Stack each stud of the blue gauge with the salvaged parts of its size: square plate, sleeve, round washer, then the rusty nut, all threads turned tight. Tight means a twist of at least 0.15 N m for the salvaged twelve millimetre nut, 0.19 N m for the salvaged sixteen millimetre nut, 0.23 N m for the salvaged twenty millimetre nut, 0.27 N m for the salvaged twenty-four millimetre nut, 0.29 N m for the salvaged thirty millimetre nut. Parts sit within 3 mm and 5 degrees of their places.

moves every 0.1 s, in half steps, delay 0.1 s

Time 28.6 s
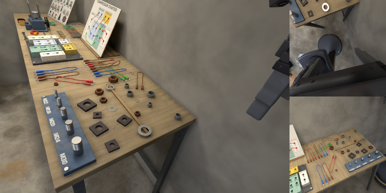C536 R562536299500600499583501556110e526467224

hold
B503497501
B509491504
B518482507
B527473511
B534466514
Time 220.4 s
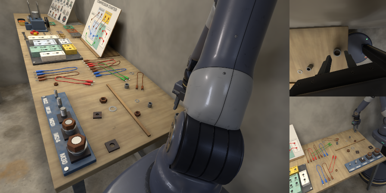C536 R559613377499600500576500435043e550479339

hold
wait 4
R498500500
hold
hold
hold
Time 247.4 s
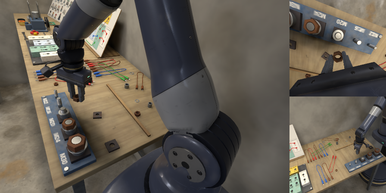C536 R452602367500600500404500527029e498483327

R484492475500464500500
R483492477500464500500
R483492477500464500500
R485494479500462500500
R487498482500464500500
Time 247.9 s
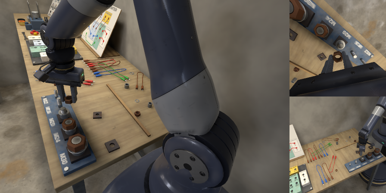C536 R447600360500600500400500493029e497482324

R488502484500464500500
R492504487500462500500
R494504489500462500500
R495506491500464500500
R499508496500464502500
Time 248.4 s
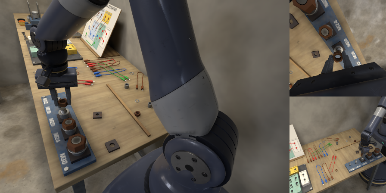C536 R444601356500600500409500458029e495483323

R500506498500464502500
R502504498500470500500
R502502498502476500500
R502504500502486500500
R502504500500496500500
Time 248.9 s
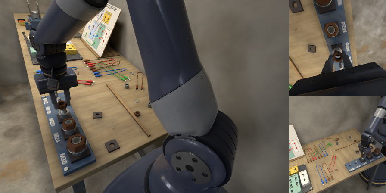C536 R444603356500600500424500435029e494484323

hold
hold
hold
R502500500
R504502501
R504506501
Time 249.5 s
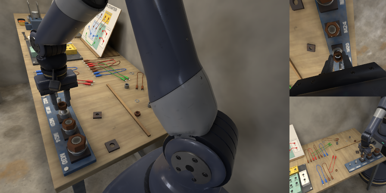C536 R444604356500600500425500434029e494484324

R502508500
R502508500
R502508500
R502506500
R502498500
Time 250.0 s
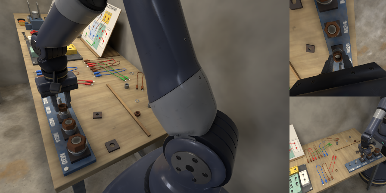C536 R444606356500600500424500434029e493485324

hold
hold
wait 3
R502498500500538500500
R502498500500578500500
R502498500500596500500
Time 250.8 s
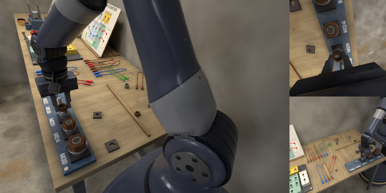C536 R444606356500600500413500451029e493485324

R502498500500600500500
R502498500500602502500
R502498500500602502500
R502500500500602502500
R504500501500604502500
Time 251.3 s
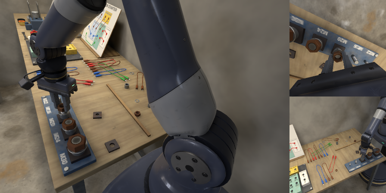C536 R444606356501600500409500542029e492485324

R504500503500604502500
R504500503500604502500
R504500501500604502500
R504500501499602504500
R504500501499602504500
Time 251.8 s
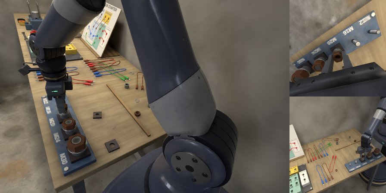C536 R444606356501600500485500599029e492485324

R504500501500602502500
R504500501500604502500
R504500501500604502500
R504500501500604502500
R504500501500604502500
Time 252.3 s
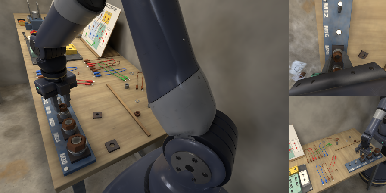C536 R444606356501600500573499568029e492485324

R504500501500604502500
R504500501500602502500
R504500501499604504500
R504500501499604504500
R504500501500604502500
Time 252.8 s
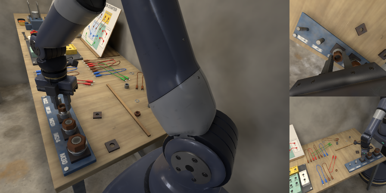C536 R444606356501600500597499477029e492485325

R504500499500602502500
R504500499500604502500
R504500499500606502500
R504500499502602502500
R504500499502600502500
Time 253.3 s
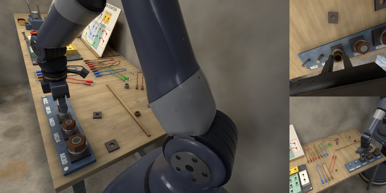C536 R444606356501600500536499407029e492485324

R504500501502588502500
R502500500502568502500
R504500501502538502500
hold
hold
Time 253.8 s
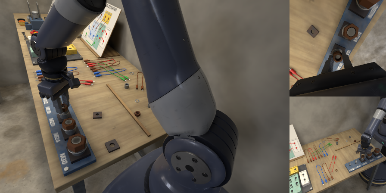C536 R444606356501600500476500403029e492485324

R502498500500500500500
hold
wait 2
R502498500500500500511
hold
hold
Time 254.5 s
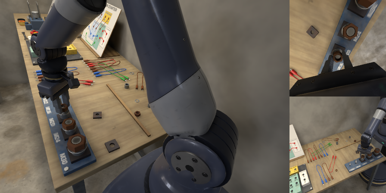C536 R444606356501600500476500403039e492485324

hold
R502500500500496500500
R502500500502466502500
R502500500502426502500
R502498498500402500500
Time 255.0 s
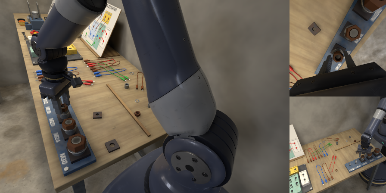C536 R444606356500600500503500400040e492485324

R502498498500392498500
R502498500500390500500
R502498500500390500500
R502498500502390500500
R500498500502388500500
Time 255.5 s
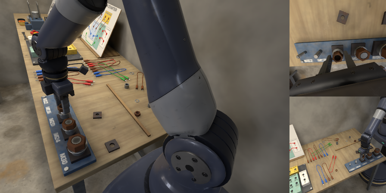C536 R444606356500600500587500451040e493485324

R502498500500390498500
R502498500500388498500
R502498498500388500500
R502498498500390500500
R502500500502390500500
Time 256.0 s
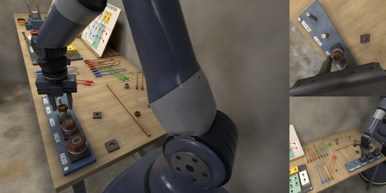C536 R444606356500600500586500551040e493485324

R502500500502390500500
R502498500500390498500
R502498500500390498500
R502500500500390500500
R502500498500390500500
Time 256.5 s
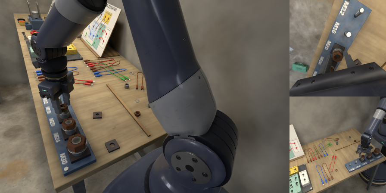C536 R444606356500600500500500600040e492485324

R502498498502388500500
R502498500502388500500
R502498500502388500500
R502500500500388498500
R502498500500390498500
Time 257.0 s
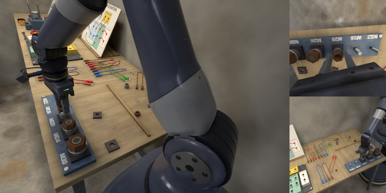C536 R444606356500600500413500550040e492485324

R502498500502390500500
R502498500502404500500
R502500498500420500500
R502500498500452500500
R502498500500482500500
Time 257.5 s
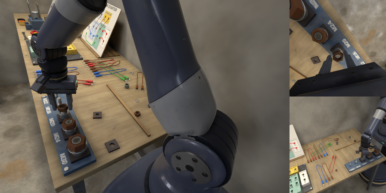C536 R444606356500600500403500474040e492485324

hold
R502498500500500500460
hold
hold
hold
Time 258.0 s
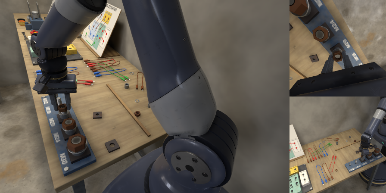C536 R444606356500600500404500472029e492485324

R504500501500504500500
R504500501500534500500
R504500501500574502500
R504500501500598502500
R502500500498608502500
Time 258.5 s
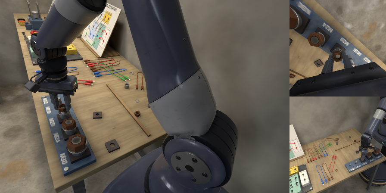C536 R444606356500600501402500518029e492485324

R502500500498612502500
R502500500500612502500
R502500500500612502500
R502500500500610502500
R504500501500612502500
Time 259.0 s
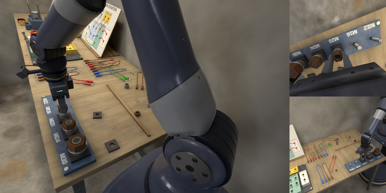C536 R444606356501600500467500594029e492485324

R504500501499610504500
R502500500499610504500
R502500500500610502500
R502500500500610502500
R502500500500612502500
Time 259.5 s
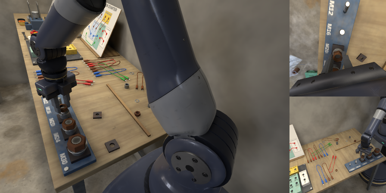C536 R444606356501600500564499576029e492485324

R504500501500612502500
R504500501500610502500
R504500501499608504500
R504500501499610504500
R504500501500612502500
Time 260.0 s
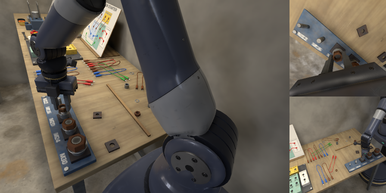C536 R444606356501600500599499483029e492485325

R504500501500612502500
R504500501500612502500
R504500501500610502500
R504500501502610502500
R504500501502608502500
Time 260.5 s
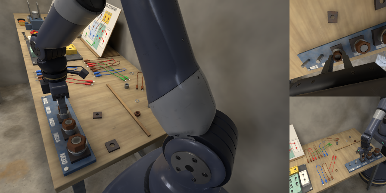C536 R444606356501600500534499406029e492485325

R504500501502596502500
R504500501502578502500
R504500501502548502500
hold
hold
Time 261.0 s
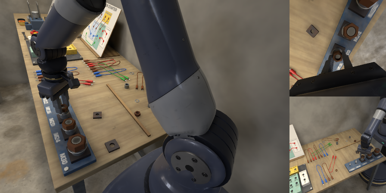C536 R444606356501600500476500403029e492485325

R502498500500500500500
hold
hold
hold
R502498500500500500511
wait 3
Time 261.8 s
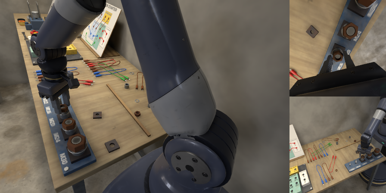C536 R444606356501600500476500403040e492486325

hold
R502500498502474502500
R502500498502432502500
R504500501500404500500
R502500500500394498500
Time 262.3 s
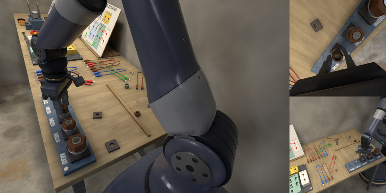C536 R444607356500600500518500402040e492485325

R502498500502390500500
R502498500502388500500
R502498500500390500500
R502500498500390498500
R502498500500388498500
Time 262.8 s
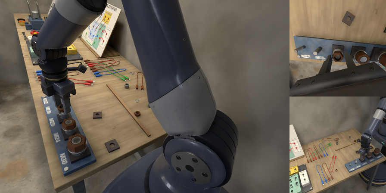C536 R444607356500600500594500466040e492485324

R502498500500390500500
R502498500500390500500
R502500498502390500500
R502500498502390500500
R502498500500390500500
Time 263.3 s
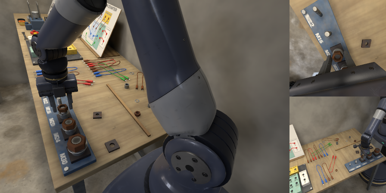C536 R444607356500600500577500564040e492485324

R502498500500390498500
R502498500502388498500
R502498500502388500500
R502498500500388500500
R502500500500390498500
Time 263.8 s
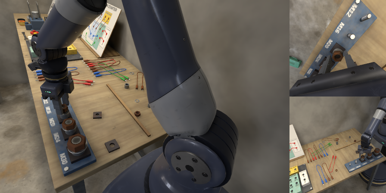C536 R444606356500600500483500599040e492485325

R502500500502388498500
R502498498502390500500
R502498498500390500500
R502500500500392500500
R502500500500390500500
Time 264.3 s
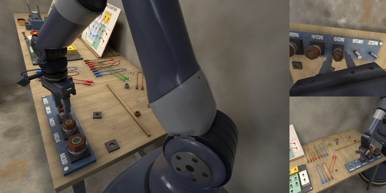C536 R444607356500600500406500535040e492485325

R502498500502400500500
R502498500502416500500
R502498498500446500500
R502498498500478500500
R502498500500496500500
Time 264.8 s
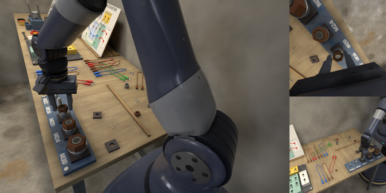C536 R444606356500600500404500472040e492485324

R502500500500500500460
hold
hold
hold
hold
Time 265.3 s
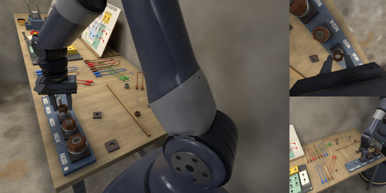C536 R444607356500600500404500472030e492485325

hold
hold
R502498500500526500500
R502498500500566500500
R502498500500594500500
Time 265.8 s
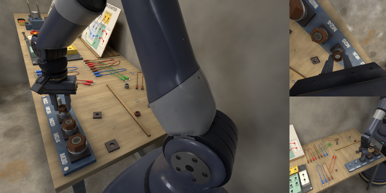C536 R444607356500600500400500495029e492485324

R502498500500606500500
R502498500500610502500
R502498500498610502500
R502498500498610502500
R502498500500612502500
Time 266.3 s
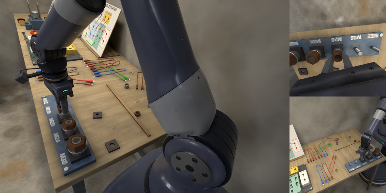C536 R444607356501600500444500583029e492486324

R502498500500612502500
R502498500499612504500
R502498500499612504500
R502498500500610502500
R502498500500612502500
